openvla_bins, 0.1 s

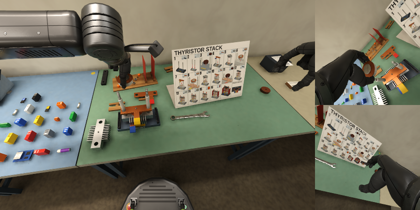R 402 -86 383, 0 61 79, 0 -79 61, 70, tips 15 4 124, 24 89 125, 7 89 125, -10 40 66, -22 39 59. L -118 -93 445, -15 60 78, 6 80 -60, 45, tips 15 -16 124, 24 -77 125, 7 -76 125, -10 -43 56, -22 -42 50. Base. Head 0 48. Camera 563, 0 -62 -79

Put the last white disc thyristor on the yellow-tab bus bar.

128 128 128 128 128 128 184 128 128 128 128 128 128 128 128 128 128 128 128 128 128 128 131 132 128 128 126 125 82 128 128 128 128 128 128 128 128 128 128 128 128 128 128 128 128 128 128 128 128
